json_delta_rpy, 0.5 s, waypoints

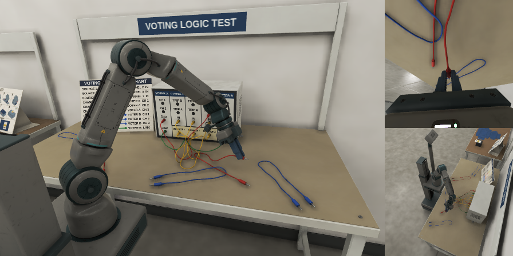R 412 -419 84, -13 -48 -87, 96 -28 0, 11. Base. Camera -413 -493 544, 88 28 -39, 29 -96 -4

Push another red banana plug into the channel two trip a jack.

{"arm": {"position": {"x": 43.5, "y": 81.4, "z": 35.3}, "rotation": {"roll": 0.0, "pitch": -0.3, "yaw": 33.6}, "grip": 0.00}, "base": {"forward": 0.3, "left": 0.0, "turn_left": 0.1}}
